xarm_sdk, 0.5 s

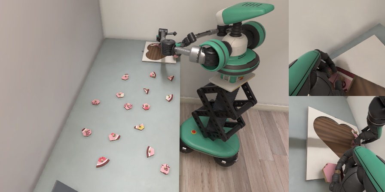R 462 82 871, 0 1 -100, 97 22 1, 1, tips 19 34 106, 19 56 108, 7 44 66, -10 42 59, -22 41 54. L 672 52 854, 4 -1 -100, -79 61 -4, 10, tips 17 -28 107, 18 -63 107, 7 -44 68, -10 -42 60, -22 -41 55. Base. Camera -607 1256 1942, 56 -44 -70, -61 -79 0
right.set_servo_cartesian([462.0, 82.0, 871.4, 179.6, -0.4, 102.9])
right.set_gripper_position(13)
right.move_thumb(18.7, 34.0, 106.2)
right.move_index(18.8, 56.5, 108.0)
right.move_middle(6.5, 44.4, 66.4)
right.move_ring(-10.1, 41.7, 58.9)
right.move_little(-21.6, 40.6, 53.8)
left.set_servo_cartesian([671.7, 51.9, 854.2, -177.9, 0.9, -127.6])
left.set_gripper_position(92)
left.move_thumb(17.3, -28.2, 106.6)
left.move_index(17.8, -63.2, 107.3)
left.move_middle(6.6, -44.0, 67.7)
left.move_ring(-9.8, -41.6, 59.9)
left.move_little(-21.8, -40.8, 54.6)
base.move(0.0, 0.0, 0.0)

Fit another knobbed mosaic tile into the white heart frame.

right.set_servo_cartesian([461.9, 82.1, 871.4, 179.5, -0.4, 102.9])
right.set_gripper_position(0)
right.move_thumb(18.8, 37.0, 105.1)
right.move_index(19.4, 52.8, 106.0)
right.move_middle(6.5, 44.4, 66.3)
right.move_ring(-10.5, 41.2, 59.4)
right.move_little(-21.2, 40.6, 53.8)
left.set_servo_cartesian([671.9, 52.1, 870.5, -177.9, 0.8, -127.6])
left.set_gripper_position(89)
left.move_thumb(17.3, -29.2, 106.7)
left.move_index(17.6, -65.0, 107.3)
left.move_middle(6.6, -43.4, 73.8)
left.move_ring(-9.8, -41.6, 63.8)
left.move_little(-21.6, -40.9, 56.9)
base.move(-0.1, -0.1, 0.0)
